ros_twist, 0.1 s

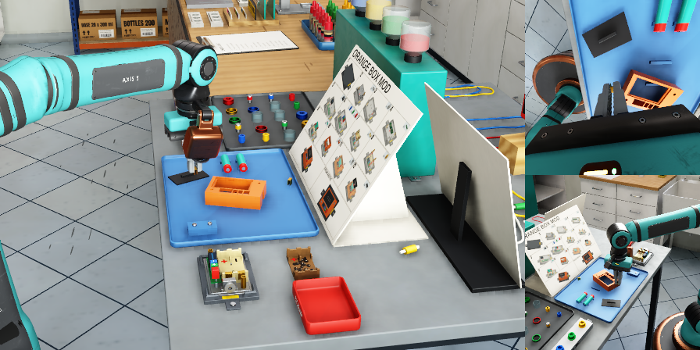R 392 340 70, -1 0 -100, 97 26 -1, 6. Camera 354 -1066 756, 11 89 -45, 99 -12 1

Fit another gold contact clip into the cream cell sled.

twist: {linear: {x: 0.031, y: -0.219, z: -0.001}, angular: {x: -0.04, y: 0.02, z: 1.04}}
gripper: {position: 0.000}
